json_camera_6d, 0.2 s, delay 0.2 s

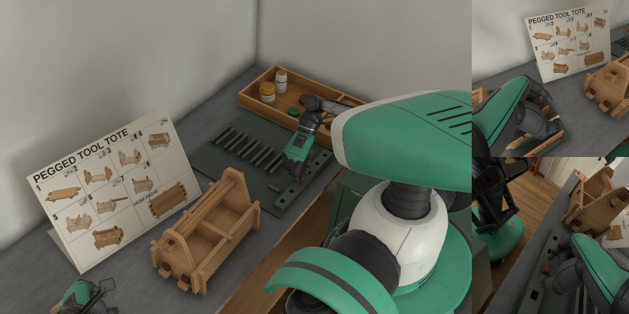R 201 56 1480, 10 77 63, -61 55 -57, 20, tips 15 22 124, 15 71 125, 6 43 74, -10 41 66, -21 39 59. L -271 308 1024, 38 39 84, 65 53 -54, 20, tips 15 -22 124, 15 -71 125, 6 -44 74, -10 -40 66, -21 -39 60. Base. Camera 1131, 0 -71 -70
{"right": {"position": [0.201, 0.056, 1.480], "rotation": [0.784, 0.332, -0.525, -0.613, 0.550, -0.567], "gripper": 0.020, "thumb": [0.015, 0.022, 0.124], "index": [0.015, 0.071, 0.125], "middle": [0.006, 0.043, 0.074], "ring": [-0.010, 0.041, 0.066], "little": [-0.021, 0.039, 0.059]}, "left": {"position": [-0.271, 0.308, 1.024], "rotation": [0.656, -0.753, 0.053, 0.652, 0.530, -0.542], "gripper": 0.020, "thumb": [0.015, -0.022, 0.124], "index": [0.015, -0.071, 0.125], "middle": [0.006, -0.044, 0.074], "ring": [-0.010, -0.040, 0.066], "little": [-0.021, -0.039, 0.060]}, "base": [0.000, 0.000, 0.000]}

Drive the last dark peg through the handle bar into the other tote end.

{"right": {"position": [0.201, 0.057, 1.481], "rotation": [0.784, 0.333, -0.523, -0.612, 0.551, -0.567], "gripper": 0.011, "thumb": [0.015, 0.030, 0.124], "index": [0.015, 0.063, 0.125], "middle": [0.006, 0.044, 0.074], "ring": [-0.010, 0.041, 0.065], "little": [-0.021, 0.039, 0.059]}, "left": {"position": [-0.271, 0.308, 1.024], "rotation": [0.656, -0.753, 0.053, 0.652, 0.530, -0.542], "gripper": 0.020, "thumb": [0.016, -0.022, 0.124], "index": [0.015, -0.071, 0.125], "middle": [0.006, -0.043, 0.074], "ring": [-0.010, -0.040, 0.066], "little": [-0.021, -0.039, 0.059]}, "base": [0.000, 0.000, 0.000]}
